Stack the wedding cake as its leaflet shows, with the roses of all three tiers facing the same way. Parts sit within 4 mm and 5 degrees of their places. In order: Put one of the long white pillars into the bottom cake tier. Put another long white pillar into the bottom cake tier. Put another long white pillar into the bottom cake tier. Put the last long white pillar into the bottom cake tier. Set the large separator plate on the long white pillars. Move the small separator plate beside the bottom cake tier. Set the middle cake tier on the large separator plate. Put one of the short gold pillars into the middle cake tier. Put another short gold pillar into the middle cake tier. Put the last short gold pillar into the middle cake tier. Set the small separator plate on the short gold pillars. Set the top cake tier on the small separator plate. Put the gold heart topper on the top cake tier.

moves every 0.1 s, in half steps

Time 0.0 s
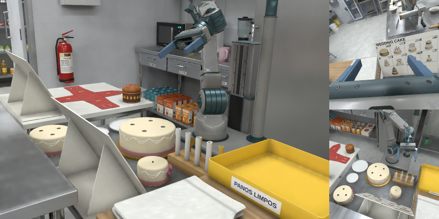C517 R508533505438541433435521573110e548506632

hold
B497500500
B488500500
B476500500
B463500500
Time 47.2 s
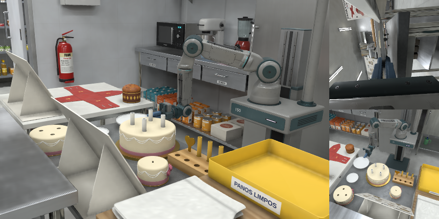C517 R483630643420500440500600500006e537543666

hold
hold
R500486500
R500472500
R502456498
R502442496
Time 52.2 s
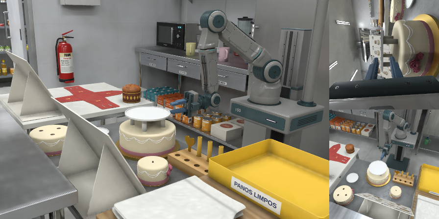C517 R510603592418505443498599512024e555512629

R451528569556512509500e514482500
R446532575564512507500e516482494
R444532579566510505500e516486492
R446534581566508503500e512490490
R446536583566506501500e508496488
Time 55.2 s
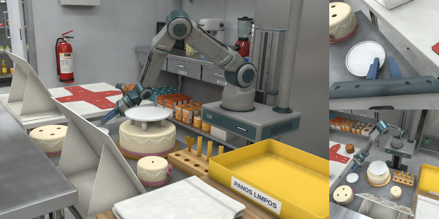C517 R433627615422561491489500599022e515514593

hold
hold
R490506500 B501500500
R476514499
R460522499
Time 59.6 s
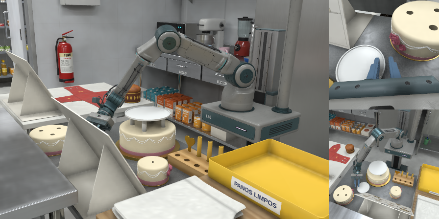C517 R424632566458561433416500554020e504529596

R502450510490514486500
R498438512481526472500
R492438508471538459500
R488446502465548449539
R484452498461550445500
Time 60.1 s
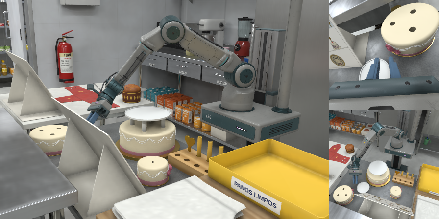C517 R422618567457560433442539572035e508520600

R482452498461550445500
R482454500461552445500
R480456496461552443500
R478458496461550443500
R476462499461550443500
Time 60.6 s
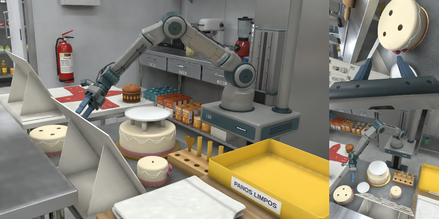C517 R417606567457559432507577563059e510516603

R474464501461552445500
R470468499461552445500
R466478499461550443500
R460488497461550443500
R456500497461550445500
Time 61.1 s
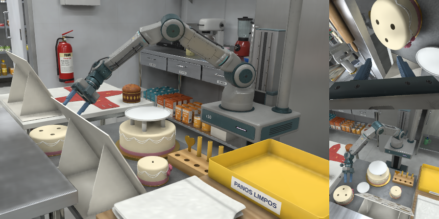C517 R408600566456559432567572518059e509518603

R456508497461550445500
R458518499459550443500
R458524497459550443500
R462530497461550443500
R466530497463548445500
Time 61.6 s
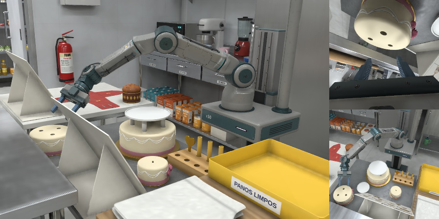C517 R397606566456558431590525464059e502530603

R474528499467540455500
R480522498475528467500
R490512498486516482500
hold
hold
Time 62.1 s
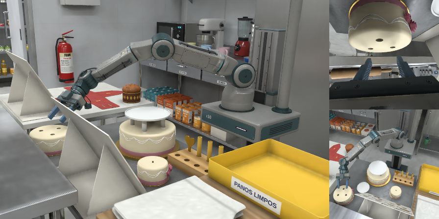C517 R394610565456557431584500446059e499538604

hold
R492506492
R484512480
R469524465
R463532457
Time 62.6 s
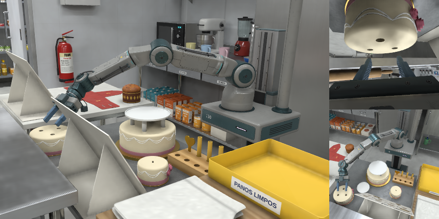C517 R389614561456557431584500446059e497544602

R471538465
R486538482
R500526504500502500500
R510514520
R519502532500502500500
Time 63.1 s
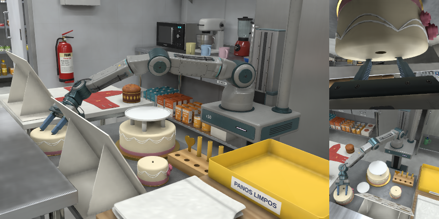C517 R388620559455557431584500445059e495554602

R525504543502504500500
R527504547502504500500
R531504547
R529504547502502498500
R529504547502504498500
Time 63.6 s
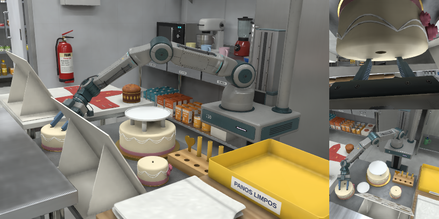C517 R395620570453557433582500443059e497542605

R529504545
R531504545500504498500
R531506545
R535506545502504498500
R537506543502504498500
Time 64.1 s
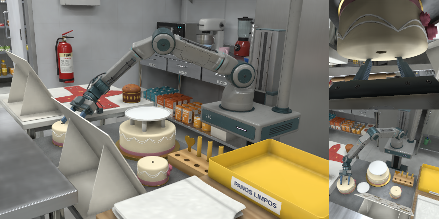C517 R403620581451557434580500440059e500533609

R541506541502504498500
R545506537
R547506537502504498500
R549506535
R549508535500504498500
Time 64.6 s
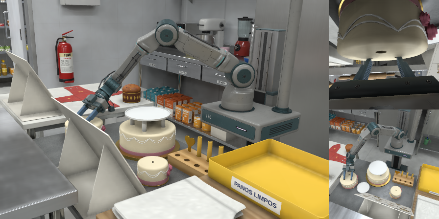C517 R414619590449557436578501438059e504524613

R549508535500504498500
R549508535502504498500
R549508537
R547508535502504498500
R547508535
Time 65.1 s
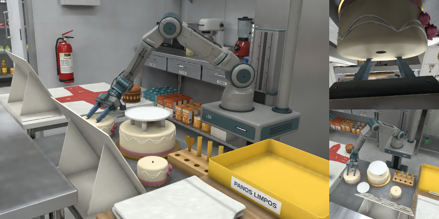C517 R425619598446556437576501435059e507517617

R551508535502504498500
R549508535
R549508537502504496500
R549508537
R551508535502504496500
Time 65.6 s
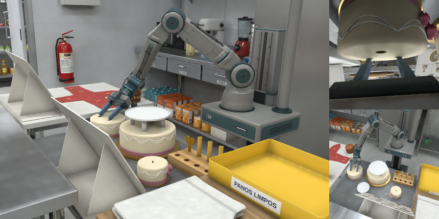C517 R437619607444557439574500433059e511512621

R549508535502504498500
R549508533502504498500
R547508533
R549508535502504498500
R551508535
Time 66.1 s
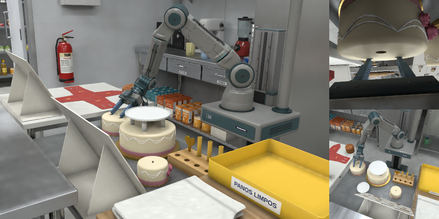C517 R449619615442556441571501430059e514508625

R551510535502504496500
R549510535502504496500
R549510537
R551510537502504496500
R551510537
